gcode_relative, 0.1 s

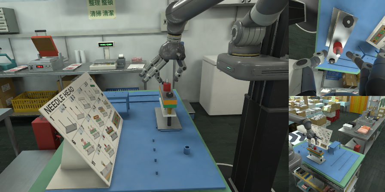R 433 57 228, 9 -20 -98, 96 27 3, 58, tips 0 -41 176, 30 125 157, 0 40 178, -30 124 157. Base. Camera 541 902 458, 1 -94 -35, -100 0 -3

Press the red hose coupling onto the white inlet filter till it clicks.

G91 G1 X-10.0 Y-0.2 Z13.8 A0.0 B0.0 C0.0 S57.7
